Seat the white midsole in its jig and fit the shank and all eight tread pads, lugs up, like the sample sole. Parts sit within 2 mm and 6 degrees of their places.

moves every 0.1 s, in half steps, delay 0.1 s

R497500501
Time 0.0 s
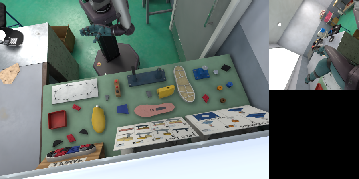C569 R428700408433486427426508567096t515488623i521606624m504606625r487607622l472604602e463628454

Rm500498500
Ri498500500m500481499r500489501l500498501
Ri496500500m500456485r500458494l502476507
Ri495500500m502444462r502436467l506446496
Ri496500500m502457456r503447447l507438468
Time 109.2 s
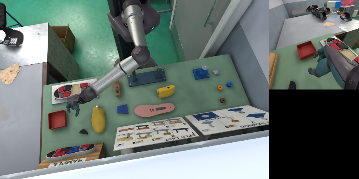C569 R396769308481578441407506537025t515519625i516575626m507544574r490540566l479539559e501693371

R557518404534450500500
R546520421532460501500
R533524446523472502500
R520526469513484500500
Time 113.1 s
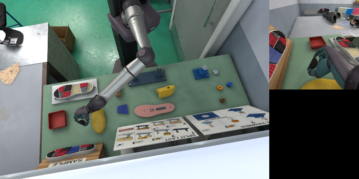C569 R408767303477579443407500538032t515515624i515580625m507544564r490541557l479541552e514699374

R513470625489570507500m500501498r499501499l500501499
R515480627496574505500
R513490626499574502500
R513498626502574501500r500501499
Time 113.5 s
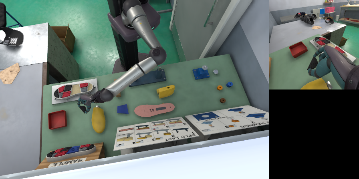C569 R410763325453576454431501572032t515515624i515580625m507545562r490542557l478542551e526708379

R510506623504572495500
R509512619509570488500e483512494
R505510613510568478500
R503512606512564468500
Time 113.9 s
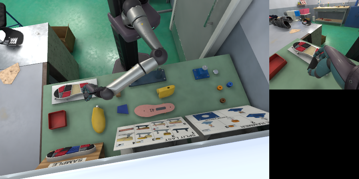C569 R411765348444581482470501595032t515515624i515580625m507545562r490543556l478542551e525709378

R500516592509556465500
R499524577506546466500
R499530553503532475500
R499532532501518485500
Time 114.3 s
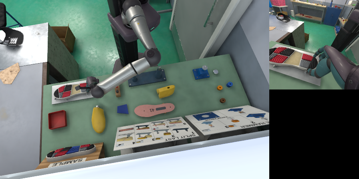C569 R411769360455589497494500600032t515515624i515580625m507545562r490543556l478542551e514704374

R501522515
hold
hold
R499500502
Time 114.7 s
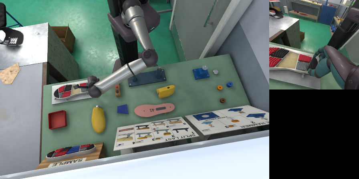C569 R411772362458591498497500600032t515515624i515580625m507545562r490543556l478542551e513704374

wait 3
R500508500499502497500
R498514499500502496500
R498518499500502496500
R499514502
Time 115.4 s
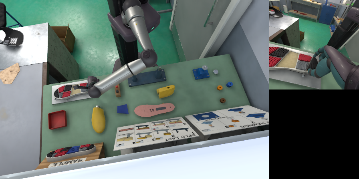C569 R411774361459591499498501600032t515515624i515580625m507545562r490543556l478542551e511705373

R501510503
R501508503
hold
hold
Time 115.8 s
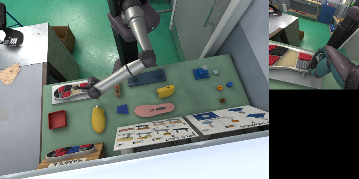C569 R411776361460592499498501600032t515515624i515580625m507545562r490543556l478542551e511705373

hold
R499500502t501506500i500494500
Rt499500500i499500500
Rt500498500i500502500
Rt500497500i500503500
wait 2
R499494502
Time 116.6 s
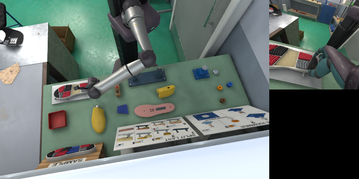C569 R411776361460592499498501600037t515512624i515583626m507545562r490543556l478542551e510705373

R499488502
R502474501
R504458501499498502500t500499500i500499500m500499505r500500503l500498504
R517450496499488508500m500499506r500499504l500499503e544488512
